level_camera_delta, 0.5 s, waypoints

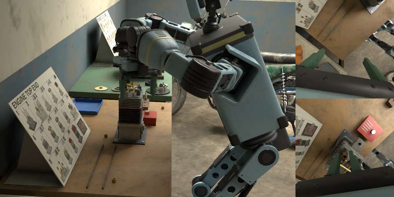R -87 511 1742, 0 100 0, 66 0 75, 25. L -21 445 1364, 0 100 0, 88 0 47, 110. Base. Camera 760, 1 32 95, 100 -3 0

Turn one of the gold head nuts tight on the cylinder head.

R500499500500369500500 L500500500
